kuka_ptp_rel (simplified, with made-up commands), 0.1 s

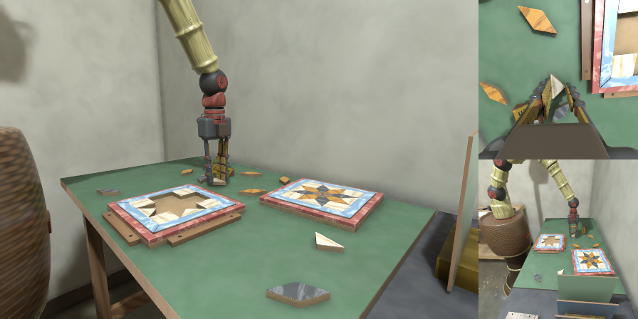R joints -4 31 34 84 1 30 92, 623 40 852, 1 1 -100, -100 -1 -1, 30. Torso joints 288. Camera 206 -588 1059, 62 76 -20, 77 -63 0

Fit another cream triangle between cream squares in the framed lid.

PTP_REL {A1 0.47, A2 -1.78, A3 0.13, A4 1.48, A5 -0.05, A6 0.15, A7 -0.68}
GRIP(26.9)
